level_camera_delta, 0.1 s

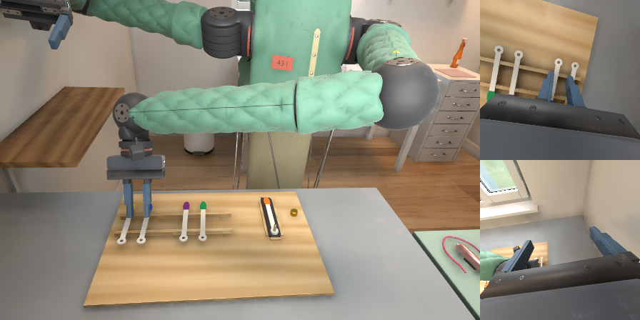R -387 125 571, 4 43 -90, -99 -10 -10, 110. L -195 458 495, 5 89 -46, -100 1 -9, 24. Camera 526, 3 54 84, 100 -5 0

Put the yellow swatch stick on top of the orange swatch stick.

R500500500500500500500 L475505496499500501500
